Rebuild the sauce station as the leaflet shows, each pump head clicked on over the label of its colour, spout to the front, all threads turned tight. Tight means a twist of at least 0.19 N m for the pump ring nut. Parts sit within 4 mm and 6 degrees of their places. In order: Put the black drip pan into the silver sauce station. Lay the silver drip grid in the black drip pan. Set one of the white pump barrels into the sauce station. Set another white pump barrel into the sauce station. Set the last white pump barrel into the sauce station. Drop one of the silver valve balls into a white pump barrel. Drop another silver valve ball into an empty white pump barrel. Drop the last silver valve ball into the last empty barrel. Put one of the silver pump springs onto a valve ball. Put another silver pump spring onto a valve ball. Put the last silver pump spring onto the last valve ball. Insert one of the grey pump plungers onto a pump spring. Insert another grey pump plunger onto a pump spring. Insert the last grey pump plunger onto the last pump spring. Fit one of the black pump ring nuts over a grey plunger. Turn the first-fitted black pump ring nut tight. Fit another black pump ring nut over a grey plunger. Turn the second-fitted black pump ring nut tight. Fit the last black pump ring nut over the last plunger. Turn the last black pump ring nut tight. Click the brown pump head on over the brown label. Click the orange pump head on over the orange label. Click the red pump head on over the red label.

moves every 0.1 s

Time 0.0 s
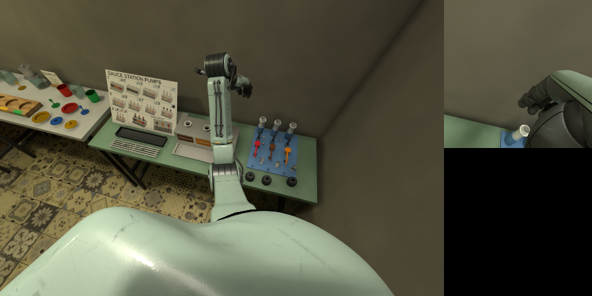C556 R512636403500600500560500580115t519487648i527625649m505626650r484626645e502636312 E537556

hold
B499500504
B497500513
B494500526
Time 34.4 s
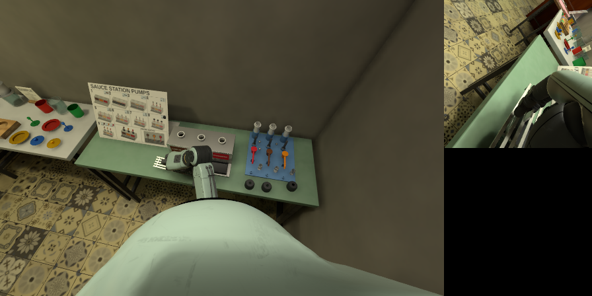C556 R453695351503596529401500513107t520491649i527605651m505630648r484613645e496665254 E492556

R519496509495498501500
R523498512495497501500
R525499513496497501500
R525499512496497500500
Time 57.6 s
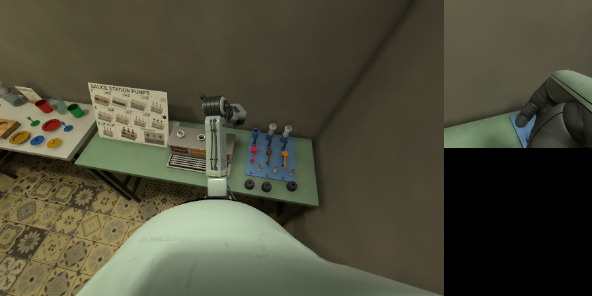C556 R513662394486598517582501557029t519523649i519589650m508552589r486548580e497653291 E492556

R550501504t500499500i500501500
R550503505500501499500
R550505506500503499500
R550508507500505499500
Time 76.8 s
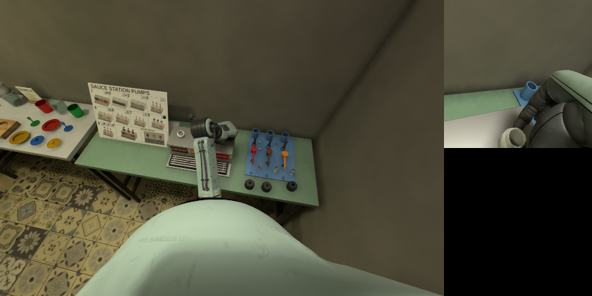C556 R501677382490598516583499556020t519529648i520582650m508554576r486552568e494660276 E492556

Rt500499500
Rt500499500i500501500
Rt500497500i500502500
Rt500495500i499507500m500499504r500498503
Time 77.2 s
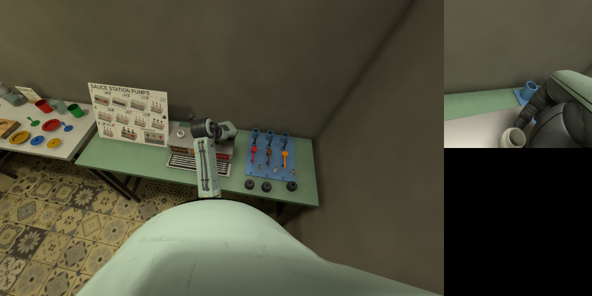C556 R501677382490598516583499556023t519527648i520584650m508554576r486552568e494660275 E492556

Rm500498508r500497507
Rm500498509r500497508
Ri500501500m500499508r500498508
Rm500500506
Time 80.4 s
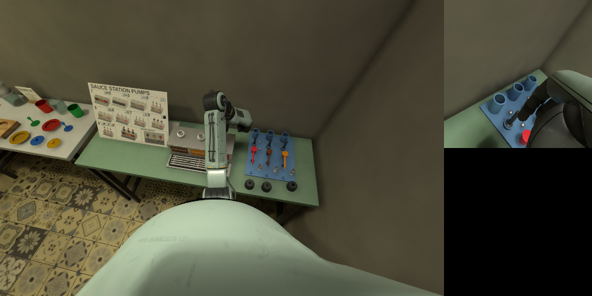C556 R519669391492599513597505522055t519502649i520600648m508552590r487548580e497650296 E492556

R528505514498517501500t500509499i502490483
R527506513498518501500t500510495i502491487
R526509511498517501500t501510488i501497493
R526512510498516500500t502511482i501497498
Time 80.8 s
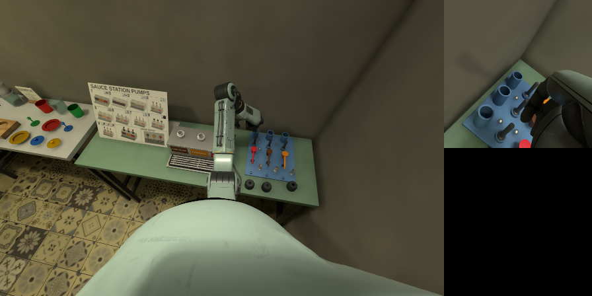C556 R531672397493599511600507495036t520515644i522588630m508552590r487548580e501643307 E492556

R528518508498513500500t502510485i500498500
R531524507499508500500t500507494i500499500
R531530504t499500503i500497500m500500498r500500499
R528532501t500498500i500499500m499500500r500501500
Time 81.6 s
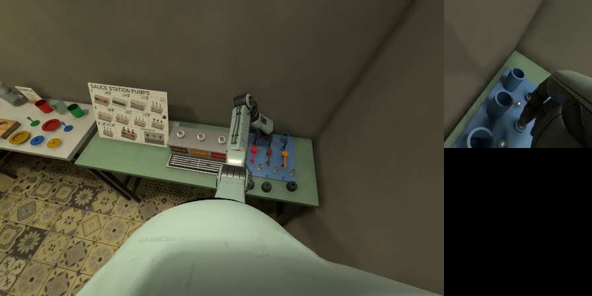C556 R550691399494599510598508481024t522526629i522585630m508552589r487549580e509639310 E492556

Rt500501500i500500501
Rt500501500i500500501
R500501500i500499500
R500509500500501499500t500501500
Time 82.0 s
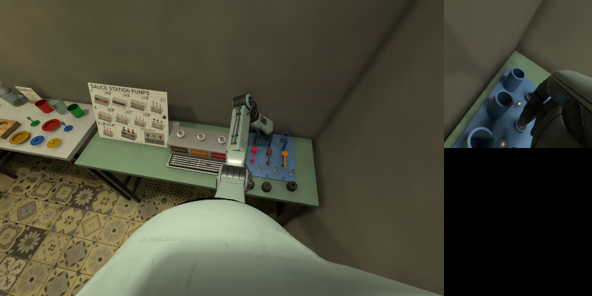C556 R551692400495599510598507481022t522527629i522585631m508552589r487548580e509639310 E492556

R500519499501502499500
R500526500
R500528500
R500524500
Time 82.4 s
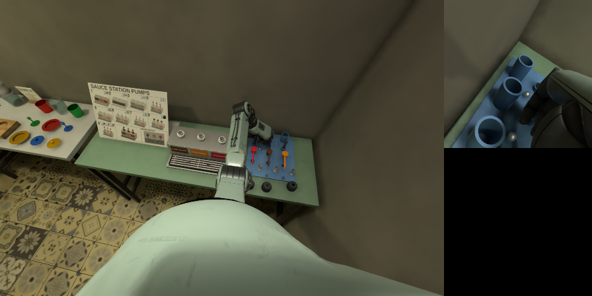C556 R551703399495599511598507480022t522527629i522584630m508552589r487548580e509640310 E492556

R500519499i500501500
R499515499
R499511500
R500505500
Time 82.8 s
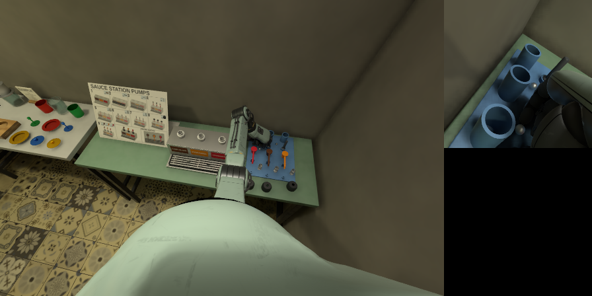C556 R550709399496599511598507480022t522528629i522585631m508552589r487548580e509639311 E492556

hold
R500500500
Rt500502500i500498500
Rt500505500i501495500
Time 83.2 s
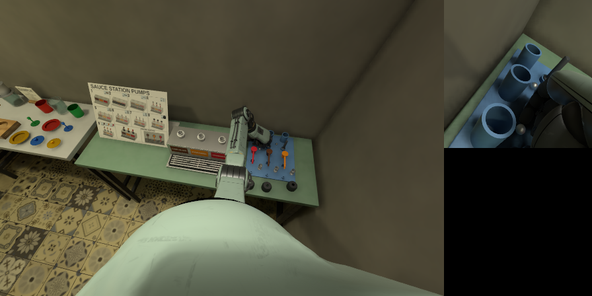C556 R550709399496599511598507480021t522529629i522584631m508552589r487548580e509639311 E492556

hold
Ri501495500
Rt500502500i500495500
Ri500495500
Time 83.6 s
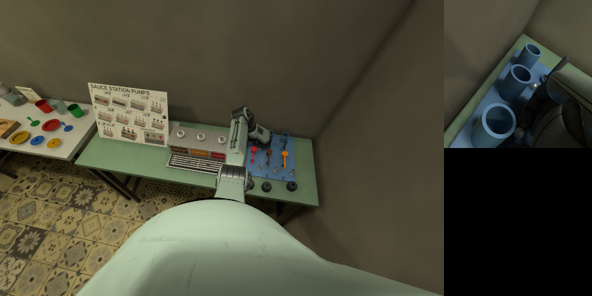C556 R550709399496599511598507480013t522533629i523578631m508552589r487548580e509639311 E492556

Rt500502500i500495500
Rt500503500i501495500
Rt500504500i501495500
Rt500504500i501495500
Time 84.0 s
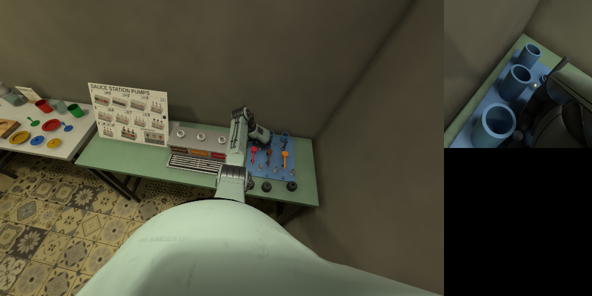C556 R550709399496599511598507480006t523536629i524572631m508552589r487548580e509639311 E492556

Rt500504500i501495500
Ri500495500
Rt499503500i500495500
Rt500499499i500499499
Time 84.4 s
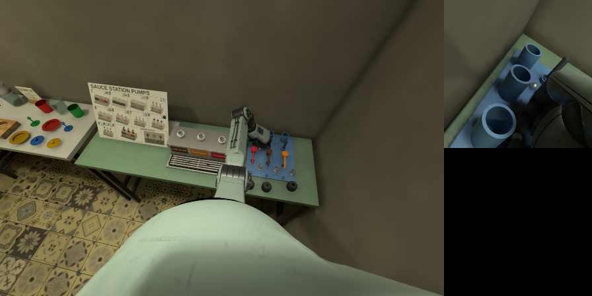C556 R550709399496599511598507480001t522539630i525567631m508552589r487548580e509639311 E492556

Rt500502498i500498498m500500499r500500498
Rt500503498i500497498m500500496r500500496
Ri500498499
Rt500503499i500497499m500500496r500500496
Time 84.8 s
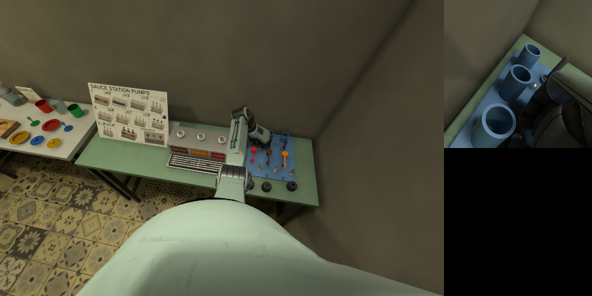C556 R550709399496599511598507480001t522540628i525567630m508552586r487548576e509639311 E492556

Ri500498499m500500496r500500497
Rt500502499m500500496r500501497
Rr500501498
R500498500m500500499
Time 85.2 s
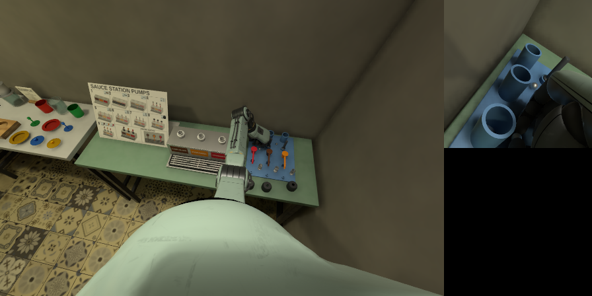C556 R550709399496599511598507480001t522540628i525567630m508553582r487549573e509639311 E492556

R500489500
R500479500
R500471500
R500467500
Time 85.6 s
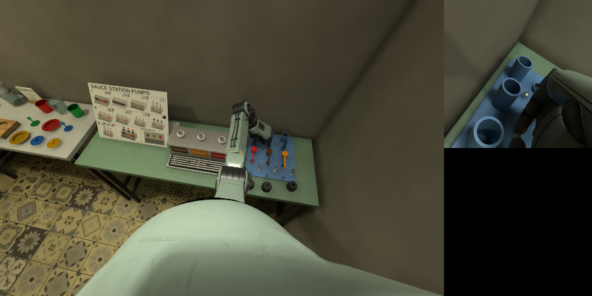C556 R550699399496599512598507480001t522540628i525567630m508553582r487550573e509640310 E492556

R499466500
R497465499
R491460497t501503500i501497499r500500499
R484456496t501504499m500500499
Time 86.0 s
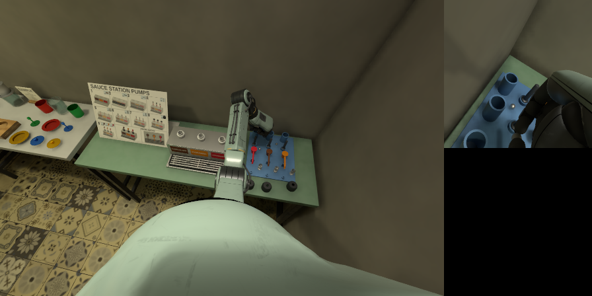C556 R548682398496599512598507480001t522540629i525566631m508553582r487550572e508640310 E492556

R476457495499499500500i501496498m500501498r500501498
R469462495499497499500i500495498m500501497r500501498
R459476495498493499500r500501498
R451489495497490499500m500500498
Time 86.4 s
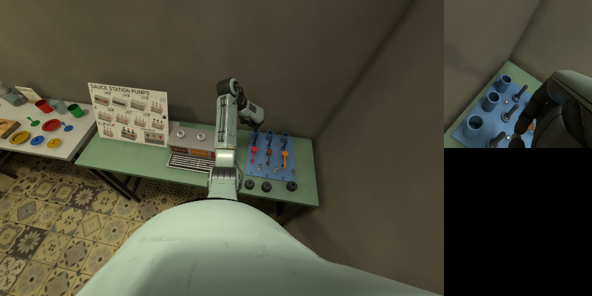C556 R535668396496599511599506485001t523540629i525566631m508554579r487551570e502640310 E492556

R448497496497489499500
R447501496498489499500
R448504496498489499500
R449503496498489499500t500504499i501496498
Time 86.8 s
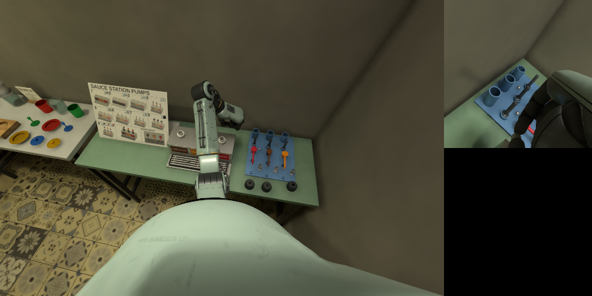C556 R512668394497600507600503502001t523540629i525566631m508553578r487551570e492643306 E492556

R448502496498489499500t500503499m500500501
R448502496498489499500i501497498m500500502r500500501
R448503496498488499500m500500503r500499502
R449503496498488500500
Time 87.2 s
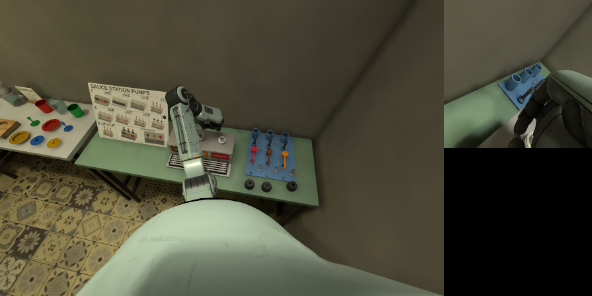C556 R486669392499600503598500522001t523540629i525566631m508553580r487550571e482644303 E492556

R449502496498489500500m500499502r500499502
R449502496499489499500
R450503496499489499500
R452504497498490500500
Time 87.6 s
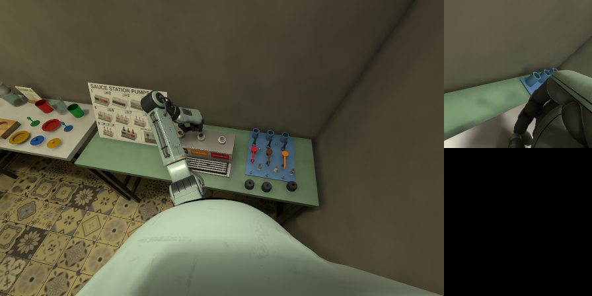C556 R467670391500600501593499536001t523540629i525566631m508552582r487549573e472643301 E492556

R460507499499493500500
R469510501
R478512502500499501500
R484510502
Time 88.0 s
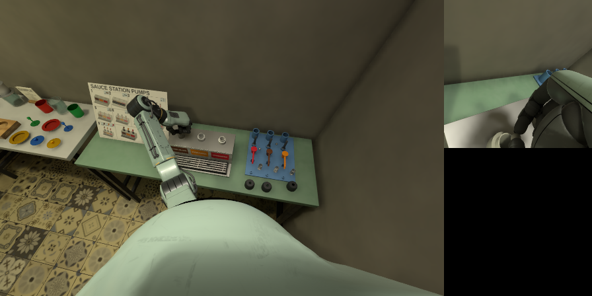C556 R451675391501600500591499542001t523540629i525566631m508552582r487549573e466640301 E492556

R491505502t500504499i500496498
Rt500503499i500497498
hold
hold
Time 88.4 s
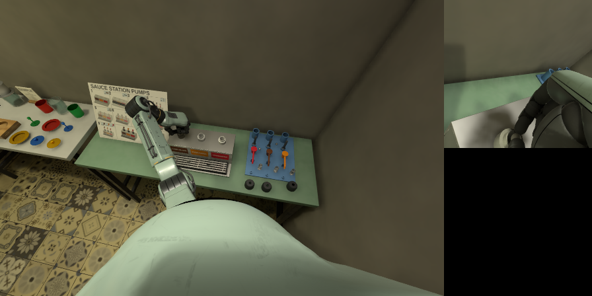C556 R450676391500600500591500542001t522540629i525566631m508552582r487549573e465640302 E492556

hold
Rt500502499i500498499
Rt500501500i500499500
Rt500499500i500501500
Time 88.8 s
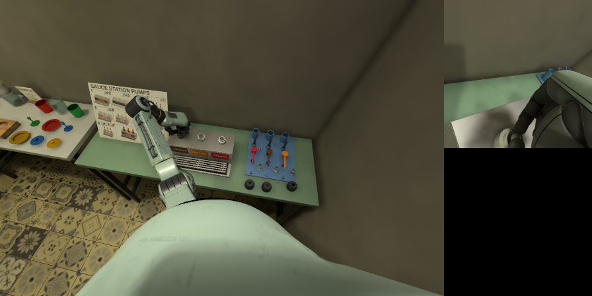C556 R450676391500600500591500542001t522540629i525566631m508552582r487549573e465640302 E492556

hold
Rt500498500i500503500m500500501r500500501
Rt500496500i499508500m500500503r500499504
Rm500501504r500499505
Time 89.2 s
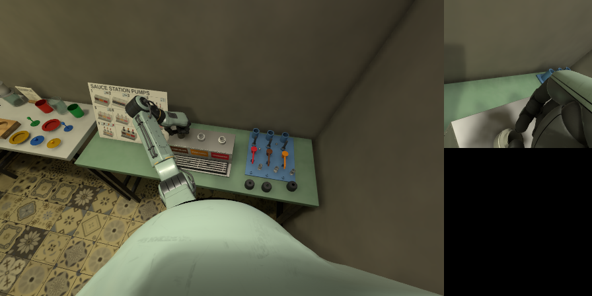C556 R450676391500600500591500542006t522537629i524572631m508552584r487549575e465640302 E492556

Rt500499500m500500506r500499505
R500499500
R500490500t500502500m500500503r500500502
R502481500500499500500
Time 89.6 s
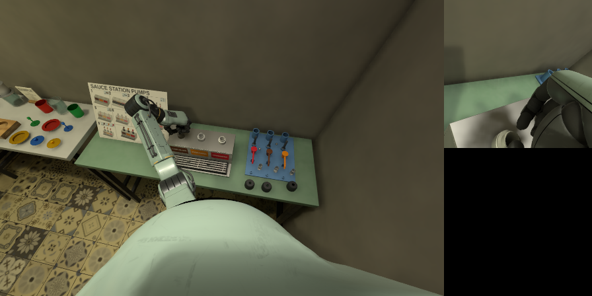C556 R450673391500600500591500542008t522537629i524575631m508552589r487548579e465640302 E492556

R513480500500495500500m500500501
R526485499500491499500
R537493499500487499500
R544499499500484499500
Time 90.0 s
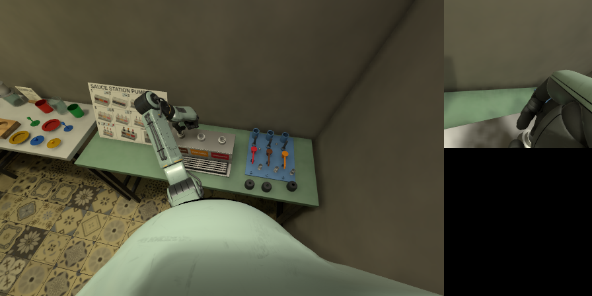C556 R460668391501600500585499553007t522538629i524575631m508552589r487548579e471644300 E492556

R546502499500482500500
R546502499500482500500
R546502498501483499500
R546502498501483499500
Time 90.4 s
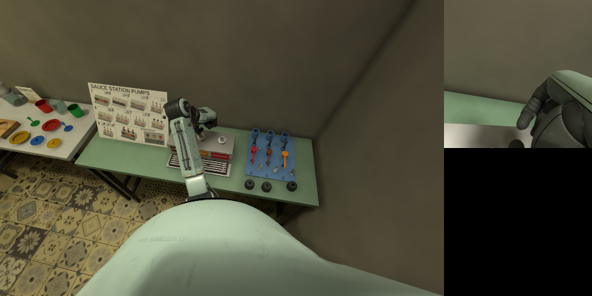C556 R483669390501600501564499577007t522538629i524575631m508552589r487548579e484652292 E492556

R545502499501483499500
R545502499501483499500
R546502499500483499500
R546501499500483500500
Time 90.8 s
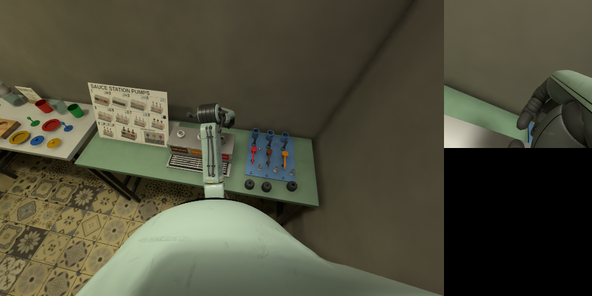C556 R503669390502600501542498591007t522538629i524575631m508552589r487548579e495656286 E492556

R546502498500483500500
R546502498501483499500
R545503499501483499500
R544504499500483500500
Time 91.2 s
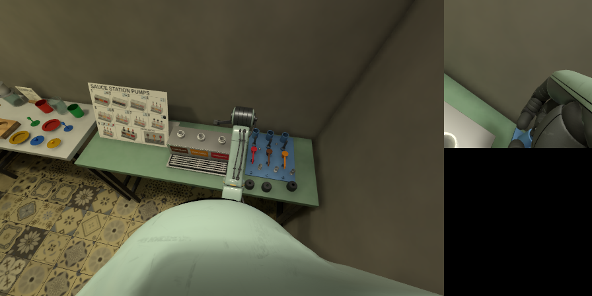C556 R523671389502600502516497599007t522538629i524575631m508552589r487548579e506656284 E492556

R542507498501483500500
R541512498501484499500
R539519497500488499500
R538525497500493500500
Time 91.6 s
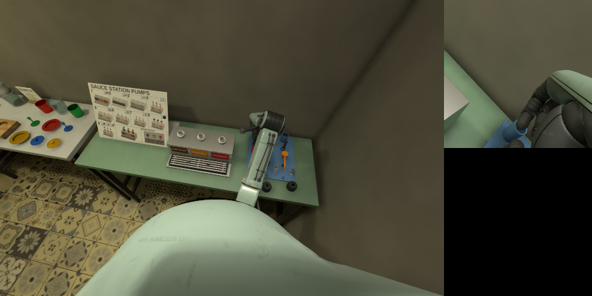C556 R541677388502600503494497600007t522538629i524575631m508552589r487548579e515655284 E492556

R534531496
R528532496
R519526496
R511517497
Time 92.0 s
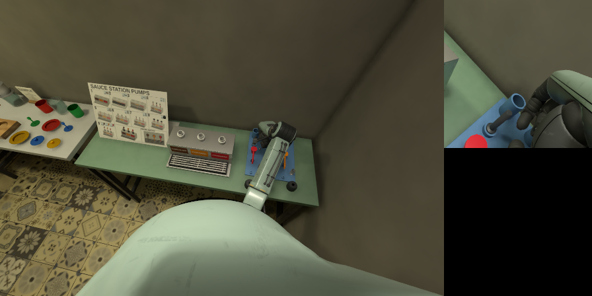C556 R551689387501600503493497600007t522538629i524575631m508552589r487548579e519655282 E492556

R505509499
R501503500
hold
hold
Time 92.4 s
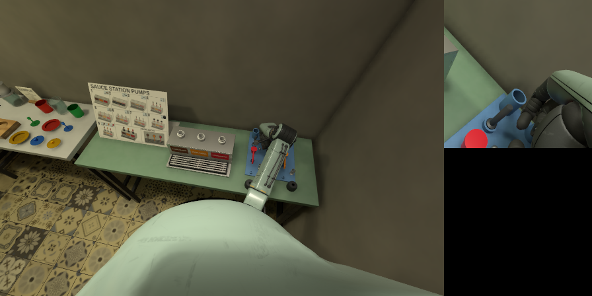C556 R553691387502600503494497600007t522538629i524575631m508552589r487548579e519656282 E492556

R500506502499500497500
R500513504498500495500
R500522503
R500529501
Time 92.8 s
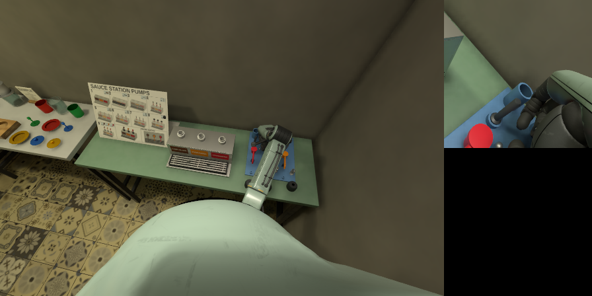C556 R553697388506600501493499600007t522538629i524575631m508552589r487548579e518656282 E492556

R500529499500500499500
R500524499
R500518500
R500513500
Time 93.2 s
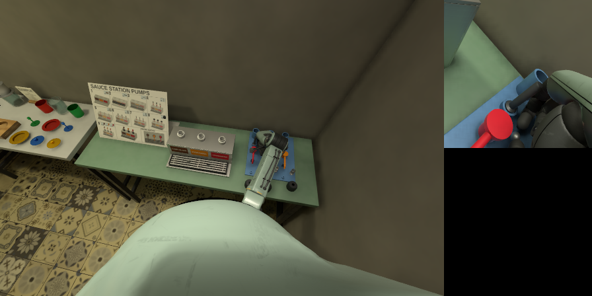C556 R553708388506600501493499600007t522538629i524575631m508552589r487548579e517656281 E492556

R500507500
hold
hold
Rt500501500i500498500
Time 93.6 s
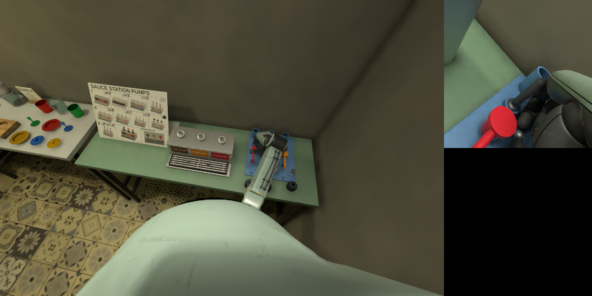C556 R553709388507600501493499600007t522538629i524575631m508552589r487548579e517656280 E492556

Rt500504500i501495500
Ri501495500
Rt500504500i501495500
Rt500499499i500499499
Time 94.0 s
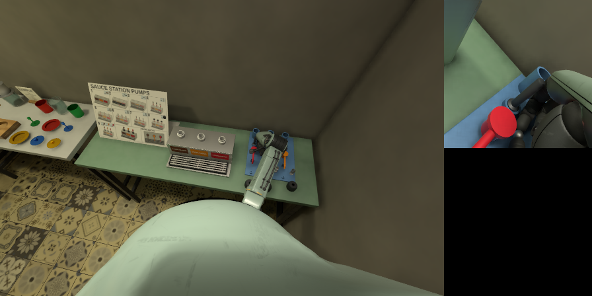C556 R553709388507600501493499600001t522541630i525570631m508552589r487548579e517656280 E492556

Rt500501498i500498498m500500499r500500499
Rt500502498i500497498m500499496r500500496
hold
Rt500503499m500500496r500500496
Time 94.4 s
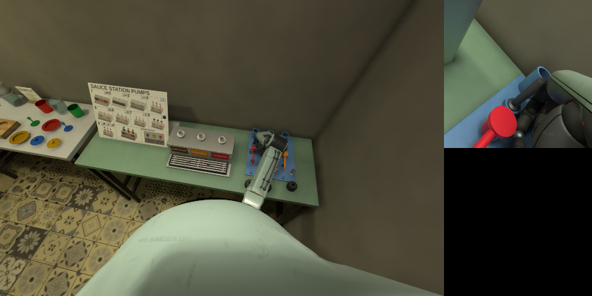C556 R553709388507600501493499600001t522540628i524569630m508551586r487548576e517656280 E492556

Rt501504499i501497499m500500496r500500497
Rm500500496r500500497
R500498500m500500496r500501497
R500489500m500500497r500501497
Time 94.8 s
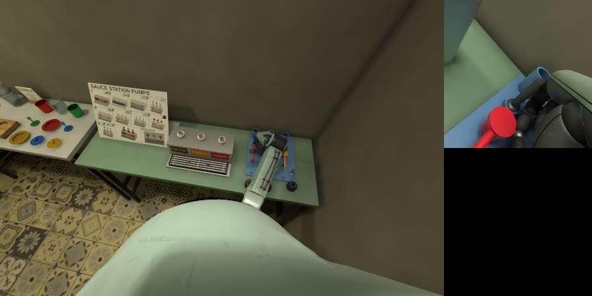C556 R553709387507600501493499600000t522541629i525569630m508552581r487549572e517656280 E492556

R500478500
R500471500i500496499m500501498r500501498
R499467500
R499465500
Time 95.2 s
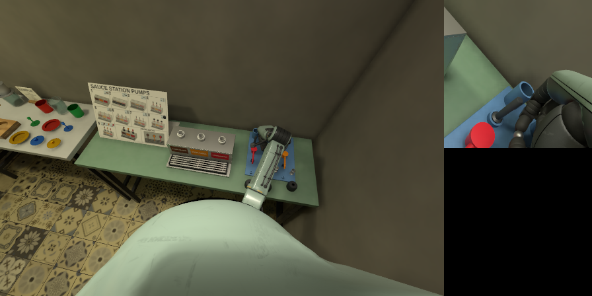C556 R553695387507600502494499600001t522541629i524569631m508553579r487550570e518656281 E492556

R497464500
R492460500
R485456499
R477457498499501500500
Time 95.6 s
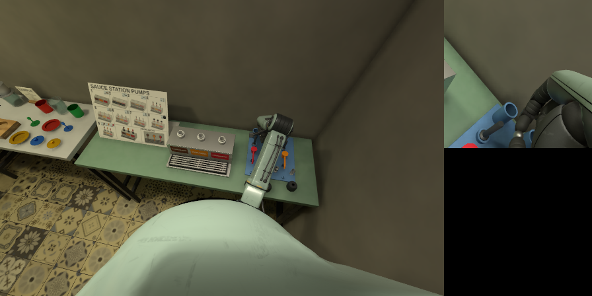C556 R548677387507600502494499600001t522541629i524569631m508553579r487550570e518655284 E492556

R470462498499503501500
R460475499500507502500
R452488499500511502500
R448498499499512502500
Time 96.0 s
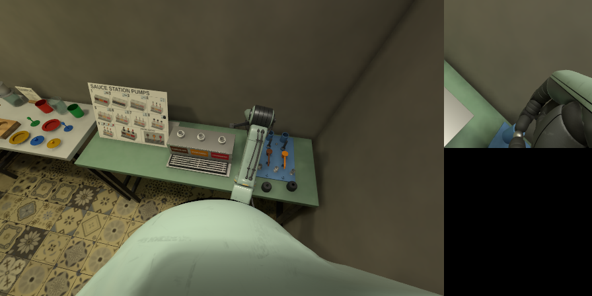C556 R530668386505600501507498600001t522541629i524569631m508553579r487550570e511655285 E492556

R447501499499512502500
R448503499500512502500
R449503498500512501500
R448504498499512501500
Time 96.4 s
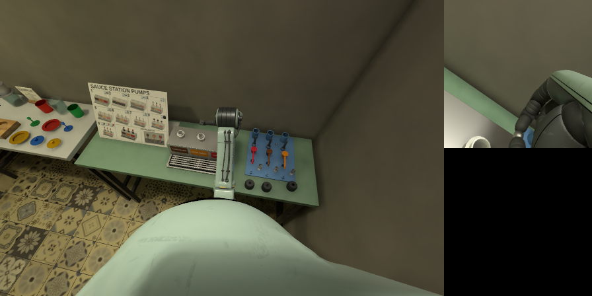C556 R507669386503600500525499597001t522541629i524569631m508553579r487550570e501657282 E492556

R448503499500511502500
R450504500500511502500
R453506500500510502500
R460508501500507501500
